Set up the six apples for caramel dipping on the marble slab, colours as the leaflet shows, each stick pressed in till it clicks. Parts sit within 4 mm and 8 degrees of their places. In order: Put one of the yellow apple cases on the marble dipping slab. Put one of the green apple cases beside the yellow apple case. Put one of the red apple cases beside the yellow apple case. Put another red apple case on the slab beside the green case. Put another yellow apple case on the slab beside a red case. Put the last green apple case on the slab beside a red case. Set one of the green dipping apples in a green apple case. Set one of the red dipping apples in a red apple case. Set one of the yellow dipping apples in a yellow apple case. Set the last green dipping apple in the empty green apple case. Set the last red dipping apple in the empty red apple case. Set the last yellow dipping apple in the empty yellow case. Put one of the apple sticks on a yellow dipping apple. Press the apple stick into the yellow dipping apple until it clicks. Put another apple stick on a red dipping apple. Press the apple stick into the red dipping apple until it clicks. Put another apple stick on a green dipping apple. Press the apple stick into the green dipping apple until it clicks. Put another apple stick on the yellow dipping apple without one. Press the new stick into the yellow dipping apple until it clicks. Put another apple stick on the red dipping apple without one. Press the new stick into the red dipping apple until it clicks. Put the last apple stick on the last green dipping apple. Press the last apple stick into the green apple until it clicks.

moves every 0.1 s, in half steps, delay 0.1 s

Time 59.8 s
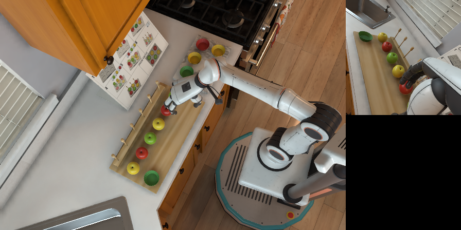C569 R483839382499600501402499480078t521517676i534616678m509616678r486557594l470556584e600757336

R449498405
R451498406498502504500
R450498407
R449498405
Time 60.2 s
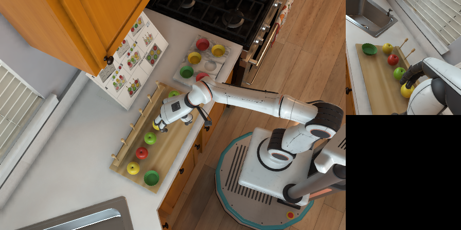C569 R474838364499600501402499482078t521517676i534616678m509616678r486557594l470556584e602757338

R447500404497502501500
R448498406
R448498406
R448496406498502504500
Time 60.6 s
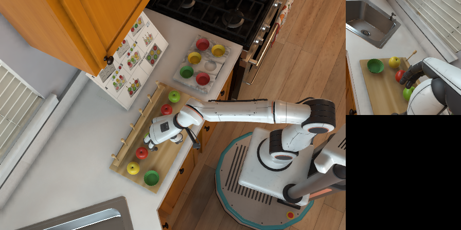C569 R461838340499600500401500483078t521517676i534616678m509616678r486557594l470556584e596757342

R448498406
R449500405
R451504410
R455510419498502504500
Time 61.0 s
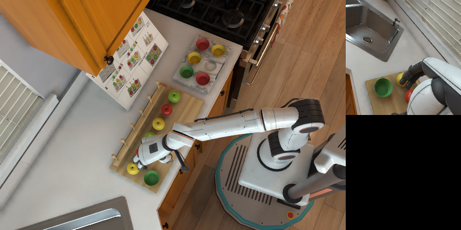C569 R452839321499600501401499484078t521517676i534616678m509616678r486557594l470556584e588757342

R470520445
R485524474
R497516494
hold
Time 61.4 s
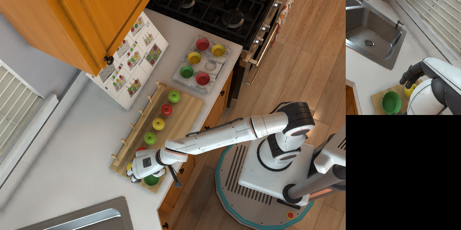C569 R446843311498600500401498485078t521517676i534616678m509616678r486557594l470556584e580757340

hold
R501498503
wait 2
R503498504
R503498506
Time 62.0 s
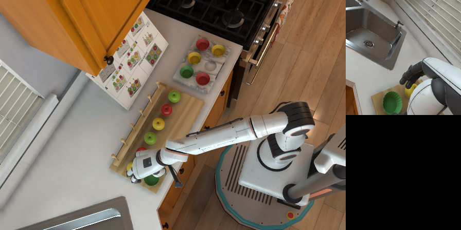C569 R446843311498600500401498485078t521517676i534616678m509616678r486557594l470556584e580757340

hold
hold
hold
R500520500
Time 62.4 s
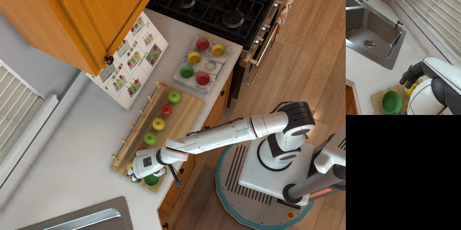C569 R446843312497600500401497485078t521517676i534616678m509616678r486557594l470556584e580757340

R501542498
R501550498
R502540501500500500500
R501526503
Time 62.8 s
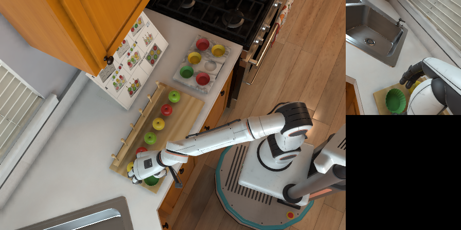C569 R446850311498600500401498485078t521517676i534616678m509616678r486557594l470556584e578758340

R503514504
R504504502
R502500501
hold
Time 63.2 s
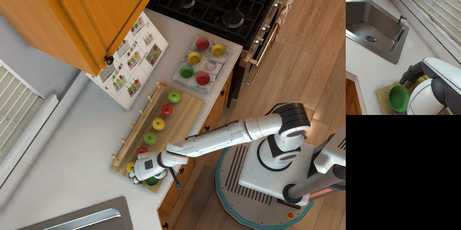C569 R446855311498600500401498485078t521517676i534616678m509616678r486557594l470556584e576758340

hold
R502500501t500503500i500497500m500497500
Rt500505500i500495500m500495500
Rt500505500i500495500
Rt500504500i500495500m500495500
